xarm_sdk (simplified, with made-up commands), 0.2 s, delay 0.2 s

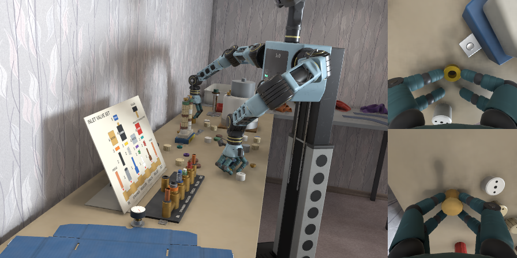R 251 -712 844, 0 0 -100, -78 62 0, 22, tips 19 -20 131, 19 19 130, -19 17 130, -19 -18 130. L 312 110 793, 0 0 -100, -93 -37 0, 23, tips 19 19 109, 19 -20 109, -19 -20 109, -19 20 109. Base. Camera 881 1439 1348, -28 -93 -25, -96 27 7
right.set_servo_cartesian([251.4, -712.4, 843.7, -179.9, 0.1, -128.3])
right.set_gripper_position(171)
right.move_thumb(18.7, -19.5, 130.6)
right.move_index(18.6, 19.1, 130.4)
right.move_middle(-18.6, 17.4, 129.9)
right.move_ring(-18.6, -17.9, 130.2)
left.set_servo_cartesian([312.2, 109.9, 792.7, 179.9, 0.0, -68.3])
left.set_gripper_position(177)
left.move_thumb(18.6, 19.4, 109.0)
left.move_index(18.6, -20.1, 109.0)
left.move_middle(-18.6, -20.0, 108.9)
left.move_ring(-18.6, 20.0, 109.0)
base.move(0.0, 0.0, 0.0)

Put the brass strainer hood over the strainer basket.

right.set_servo_cartesian([251.8, -712.5, 844.4, -179.9, 0.1, -128.3])
right.set_gripper_position(11)
right.move_thumb(18.8, 6.9, 118.0)
right.move_index(18.6, -19.4, 106.9)
right.move_middle(-18.6, -19.2, 107.2)
right.move_ring(-18.6, 19.2, 107.3)
left.set_servo_cartesian([312.0, 110.2, 791.6, 179.9, 0.1, -68.3])
left.set_gripper_position(182)
left.move_thumb(18.6, 20.4, 109.0)
left.move_index(18.6, -20.5, 109.1)
left.move_middle(-18.6, -12.3, 108.9)
left.move_ring(-18.6, 12.4, 109.0)
